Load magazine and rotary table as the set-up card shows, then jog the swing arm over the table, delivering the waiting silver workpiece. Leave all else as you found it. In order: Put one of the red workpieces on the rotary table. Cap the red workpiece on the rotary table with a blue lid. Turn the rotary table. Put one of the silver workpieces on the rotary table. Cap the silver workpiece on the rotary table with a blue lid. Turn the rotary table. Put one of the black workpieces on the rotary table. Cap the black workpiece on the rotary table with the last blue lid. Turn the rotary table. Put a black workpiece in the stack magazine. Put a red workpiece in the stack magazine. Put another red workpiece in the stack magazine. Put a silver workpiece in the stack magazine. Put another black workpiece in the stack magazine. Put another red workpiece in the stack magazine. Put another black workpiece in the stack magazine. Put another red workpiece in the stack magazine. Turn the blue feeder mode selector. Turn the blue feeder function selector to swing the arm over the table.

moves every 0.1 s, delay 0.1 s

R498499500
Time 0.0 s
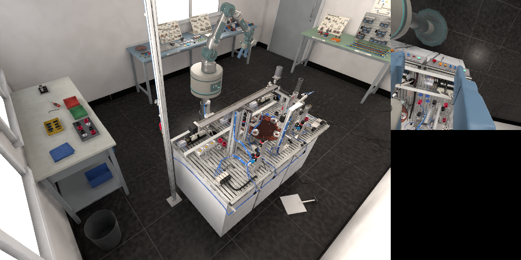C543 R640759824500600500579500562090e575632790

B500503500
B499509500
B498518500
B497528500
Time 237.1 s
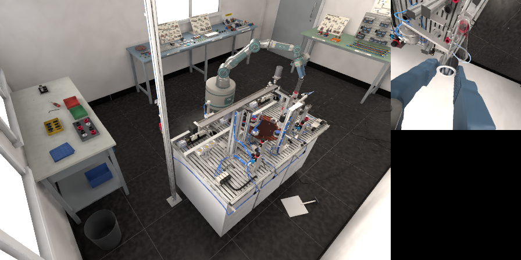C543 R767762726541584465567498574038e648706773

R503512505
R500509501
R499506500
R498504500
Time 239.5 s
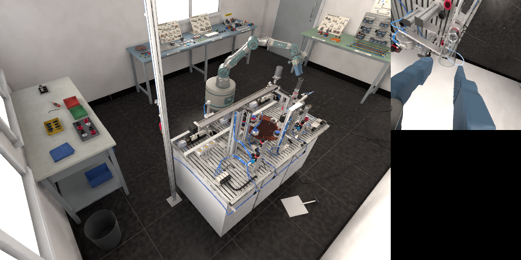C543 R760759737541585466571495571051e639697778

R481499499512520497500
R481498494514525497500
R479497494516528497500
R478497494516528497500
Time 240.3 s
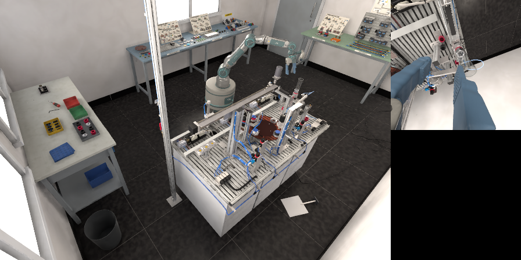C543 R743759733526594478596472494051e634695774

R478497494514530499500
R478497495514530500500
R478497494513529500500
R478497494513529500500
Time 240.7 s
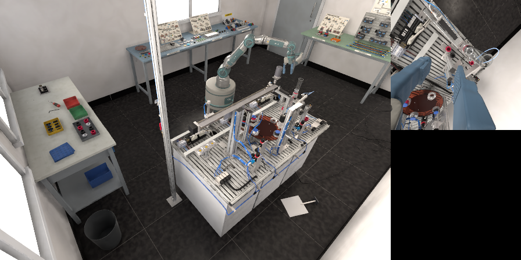C543 R734758731520597488581477447051e631694771

R478498494513530501500
R478498494512530502500
R478497495512530502500
R478497495513530503500
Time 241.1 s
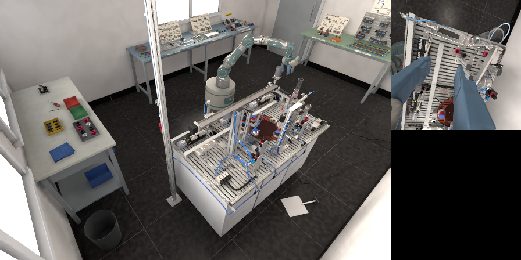C543 R725758728516599499549491413051e627693768

R478497495513529503500
R479498494512529504500
R478497494512529505500
R480497495511527505500
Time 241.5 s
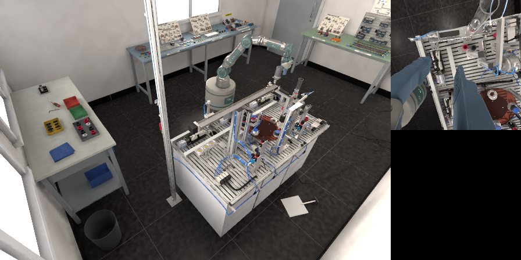C543 R717757725513599511505511401051e624692765

R483497496510523504500
R487497497507517503500
R490498498505511502500
hold
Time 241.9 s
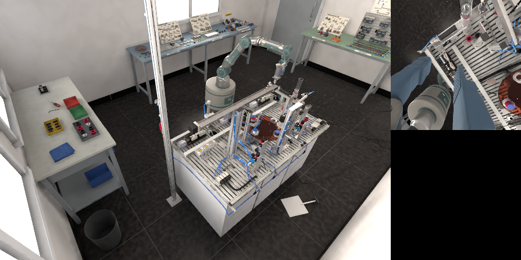C543 R710756723513597520474523406051e622691763

R497499500501501501500
hold
hold
hold
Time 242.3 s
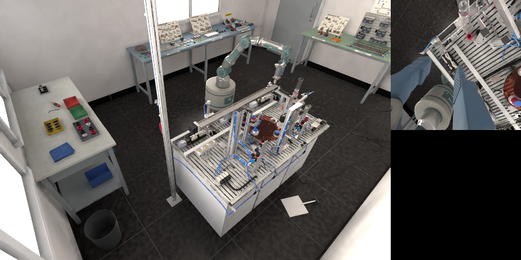C543 R710756723512597522471524408051e622692762

B499504500
B499511500
B498520500
R501499502 B496528500
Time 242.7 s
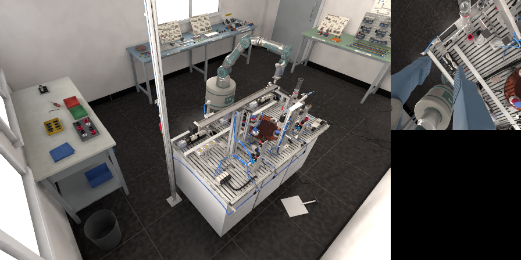C543 R712756726512597522471525408051e626692766

B495535500
B495542500
B494548500
B493554500
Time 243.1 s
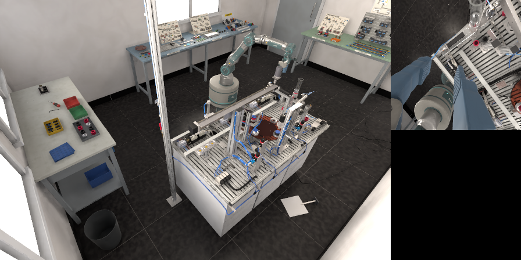C543 R725756739512597522471524407051e638692779

B493559500
B492563500
B491566500
B491569500
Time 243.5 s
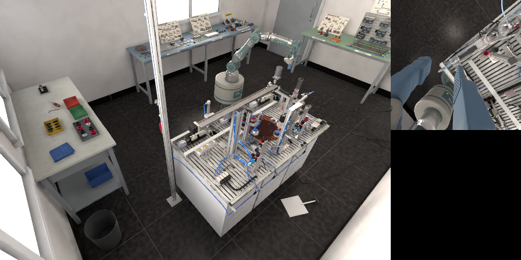C543 R744756759512597522471524407051e657692798

B491570500
B491570500
B491569500
B492567500
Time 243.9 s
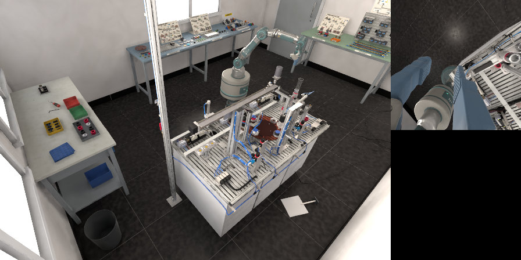C543 R766756781512597522471524407051e679692820

B492565500
B492561500
B493557500
B494551500
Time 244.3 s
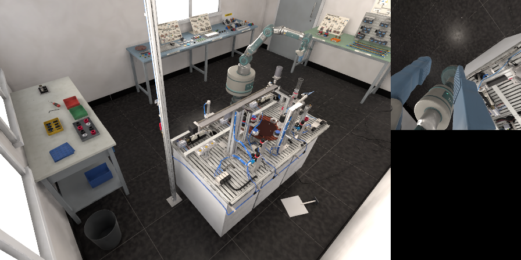C543 R785756801512597522471524407051e698692840

B494545500
B495539500
B496532500
B497524500
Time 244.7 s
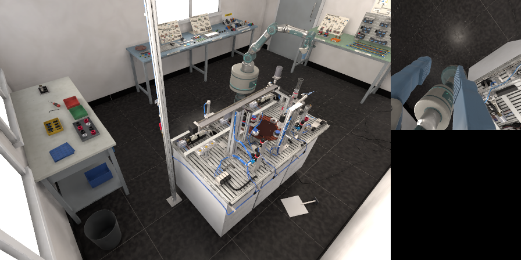C543 R797756813512597522471524407051e710692852

B498515500
B499507499
B500503497
B500504493
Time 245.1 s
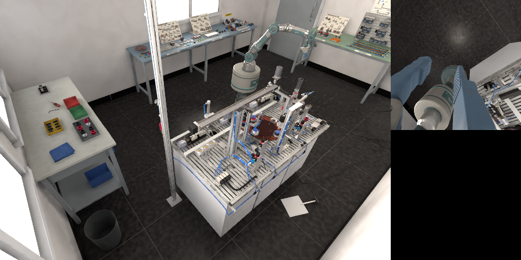C543 R800756815512597522471524408051e713692855

B499508486
B499513479
B499517472
B499521466
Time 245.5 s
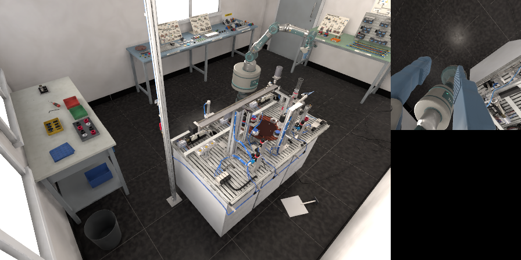C543 R799756811513597521465524409051e715692856

B498525460
B498529454
B499532448
B499535442
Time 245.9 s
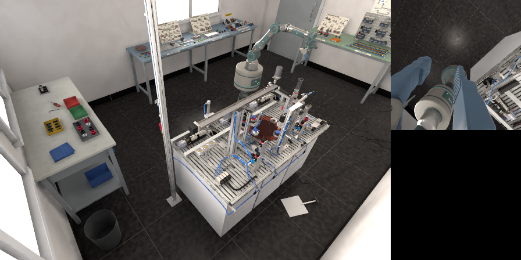C543 R797756802516597519453524415051e719692858

B499538438
B498541434
B498544429
B499546426
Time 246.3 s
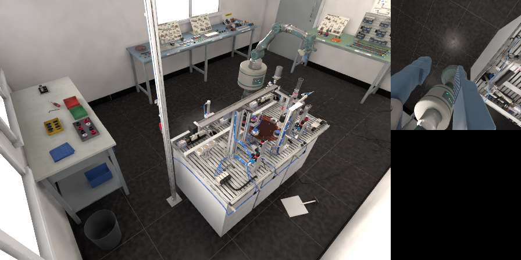C543 R790756789520597515437524426051e726692859

B499548423
B499549420
B499550418
B499551417
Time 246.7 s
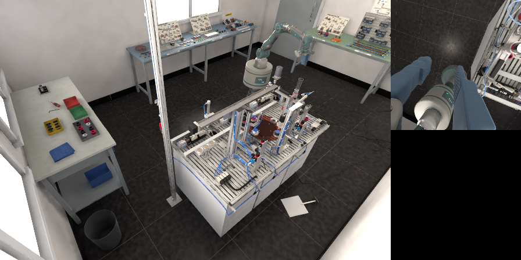C543 R780756774523597510421524444051e734692858

B499552416
B499552416
B499552416
B500552417
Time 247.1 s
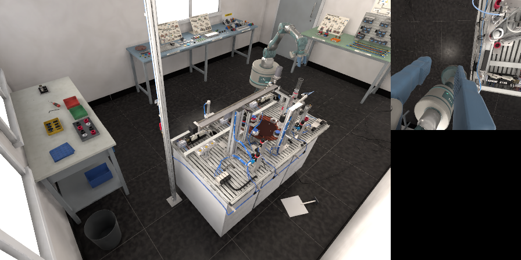C543 R765756763525597504409524466051e742692856

B500551418
B499549420
B499547423
B499546426
